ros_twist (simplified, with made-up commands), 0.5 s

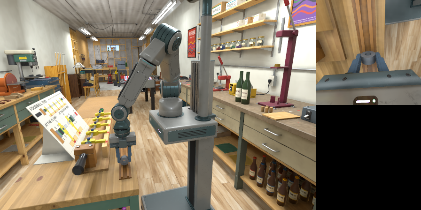R 373 255 25, 1 0 -100, -100 7 -1, 37. Base. Camera 408 988 457, -25 -93 -25, -96 27 -3

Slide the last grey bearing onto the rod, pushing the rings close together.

twist: {linear: {x: 0.004, y: -0.019, z: 0.084}, angular: {x: 0.00, y: 0.01, z: 0.00}}
gripper: {position: 0.027}
cmd_vel: {linear: {x: 0.000, y: 0.000}, angular: {z: 0.000}}
